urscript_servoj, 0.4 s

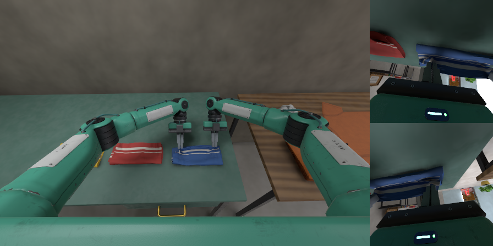R joints 66 22 -92 64 106 -105 43, 529 -151 854, -72 0 -70, 1 -100 -1, 2. L joints 62 8 -84 57 100 -106 51, 521 22 852, -71 -1 -70, 1 -100 1, 3. Torso joints 717. Base. Head 0 50. Camera 130 -1 1505, 64 0 -77, 0 -100 0
servoj([1.1577, 0.3874, -1.6034, 1.1186, 1.8478, -1.8275, 0.7525]) # right
rq_move(251) # right
servoj([1.0814, 0.1420, -1.4617, 0.9894, 1.7527, -1.8513, 0.8929]) # left
rq_move(249) # left
set_torso([0.717])
set_base([0.000, 0.000, 0.0000])
set_head([-0.0013, 0.8728])

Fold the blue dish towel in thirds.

servoj([1.1234, 0.2860, -1.6159, 0.8866, 1.8788, -1.9367, 0.6380]) # right
rq_move(254) # right
servoj([1.0649, 0.0379, -1.4717, 0.7353, 1.7776, -1.9481, 0.7614]) # left
rq_move(244) # left
set_base([0.000, 0.000, -0.0003])
set_head([-0.0012, 0.8745])
